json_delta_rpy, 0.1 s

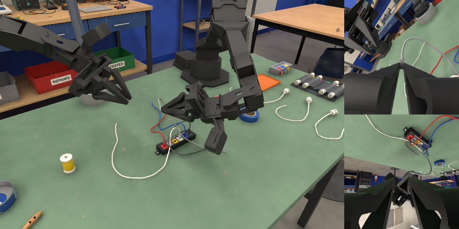R 339 -12 977, 58 59 -56, -73 69 -3, 20. L 386 69 938, -70 -64 -33, -20 61 -77, 5. Camera 816 -196 1268, -69 46 -56, 54 84 1

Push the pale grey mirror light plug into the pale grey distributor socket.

{"right": {"position": {"x": 0.7, "y": 12.2, "z": -1.8}, "rotation": {"roll": 0.0, "pitch": 0.1, "yaw": -0.2}}, "left": {"position": {"x": 0.9, "y": 3.7, "z": 6.3}, "rotation": {"roll": 2.0, "pitch": 7.5, "yaw": 1.8}, "grip": 0.00}}
